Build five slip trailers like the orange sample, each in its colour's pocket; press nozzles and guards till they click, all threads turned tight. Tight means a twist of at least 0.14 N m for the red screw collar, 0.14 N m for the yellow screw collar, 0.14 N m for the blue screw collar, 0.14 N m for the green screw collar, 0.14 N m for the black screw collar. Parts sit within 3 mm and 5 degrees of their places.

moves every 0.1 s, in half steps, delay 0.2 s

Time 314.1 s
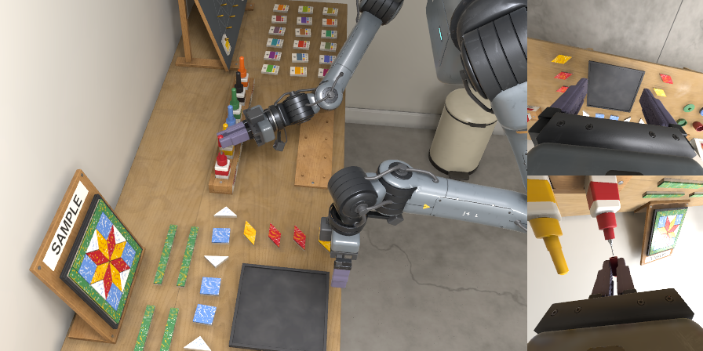C549 R470744495408521467533500406012e574686564 L536733397500600500489500401094e624685388

R500526500
R498524500
R500520500
R502516501501502498500
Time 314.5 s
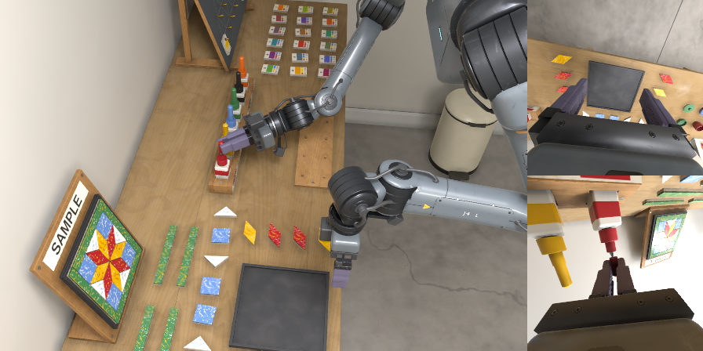C549 R471749495408521467533500406012e574687561 L536733397500600500489500401094e624685388

R502514501503502495500
R504520501502500493500
R507526502
R509530502504500491500
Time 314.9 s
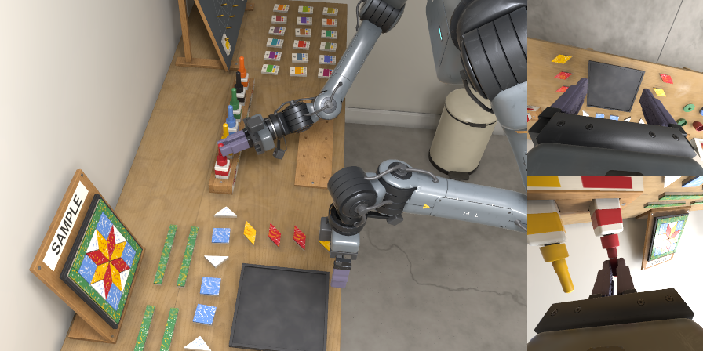C549 R470751495408521468532500405012e574688559 L536733397500600500489500401094e624685388

R511532502
R511532502
hold
R509532502
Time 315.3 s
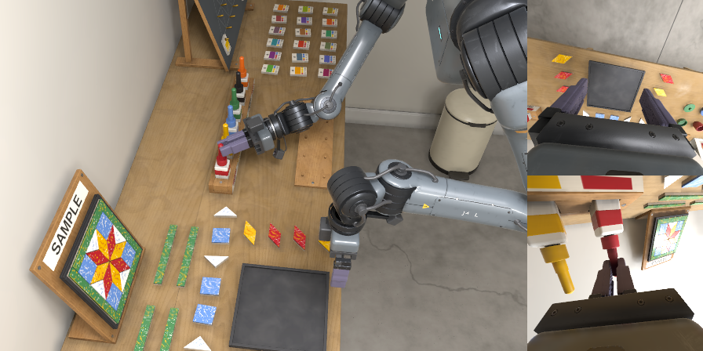C549 R470751495408521468532500405012e575688559 L536733397500600500489500401094e624685388

R507524502504500493500
R504514501503500495500
R504504501501500498500
R502496500
R500496500500500500500
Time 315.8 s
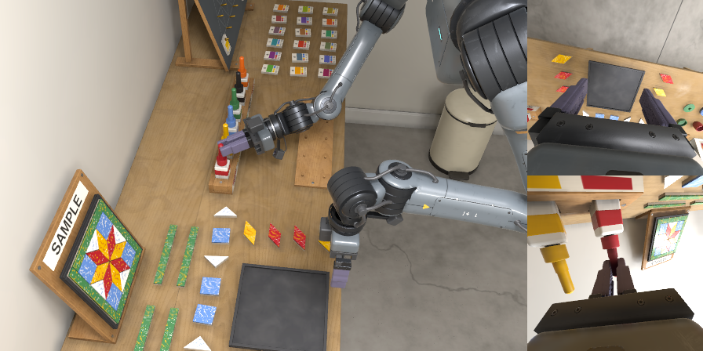C549 R470751495408521468532500405012e575688559 L536733397500600500489500401094e624686388

hold
hold
hold
R500500500500500500515
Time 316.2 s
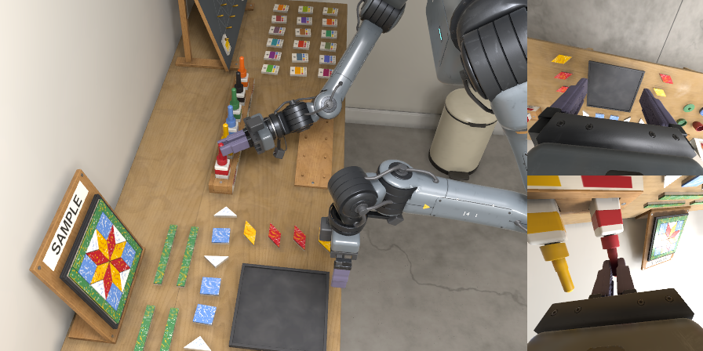C549 R470751495408522468532500405012e575688559 L536733397500600500489500401094e624686388

R500502500
hold
R502500500
R507486502
R514470507e506484532
R527448516501500498500
R540436529502504493500
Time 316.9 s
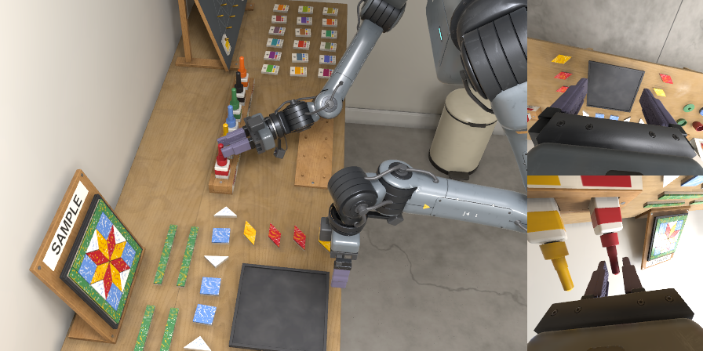C549 R471749495408522468532500405027e575688560 L536733397500600500489500401094e624685388

R553448551504516483500
R559468566506528472500
R561488576506538466500e540478540
R564504579505542462500
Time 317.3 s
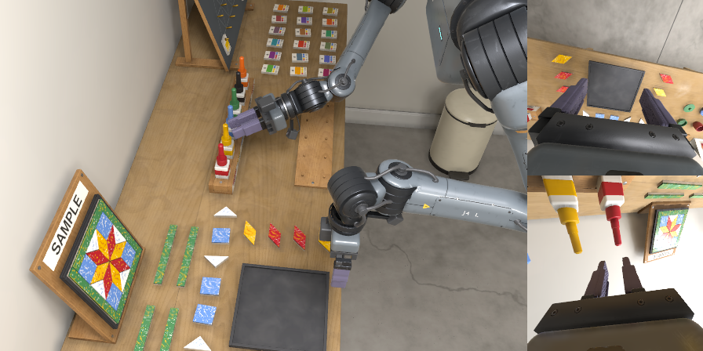C549 R480738502408529474527500404027e581681574 L536733397500600500489500401094e624685389

R560510572502538465500
R551508560499530471500
R532506540499520480500
R518504524499512488500
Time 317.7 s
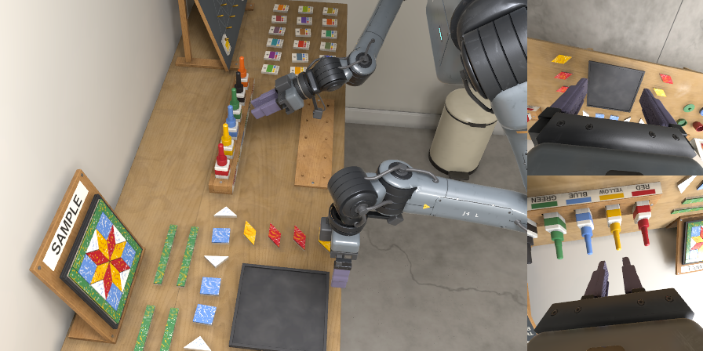C549 R494737519416554501499500400027e590677581 L536733397500600500489500401094e624685388

hold
hold
R500502500
hold
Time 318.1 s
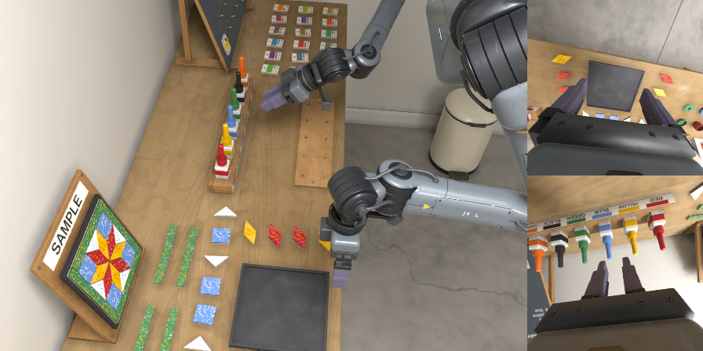C549 R499737525422563509489500401027e592675583 L536733397500600500489500401094e624685388

hold
hold
hold
hold
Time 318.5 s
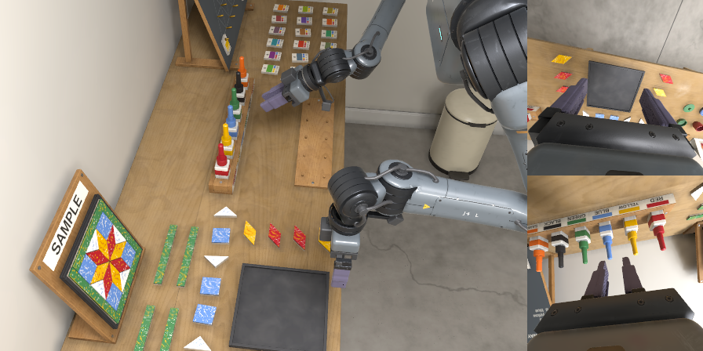C549 R499738525422562509489500401027e593675583 L536733397500600500489500401094e624685388

hold
hold
hold
